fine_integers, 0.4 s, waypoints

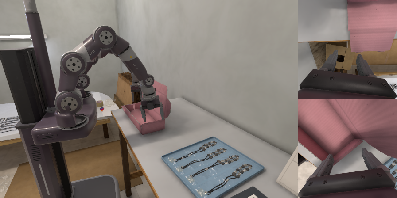R 458 -134 87, 15 3 -99, 93 -34 13, 88. L 459 339 33, -1 0 -100, -100 7 1, 58. Base. Camera 230 -939 503, 23 91 -34, 97 -26 -3
45826,-13399,8742,25084,17740,2216,8843,45902,33948,3265,21357,-22962,-100,5809,0,0,0

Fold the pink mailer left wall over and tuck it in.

45609,-13088,8832,25046,17714,2208,8843,45665,34253,3153,21357,-22952,-35,5809,-953,-1383,558
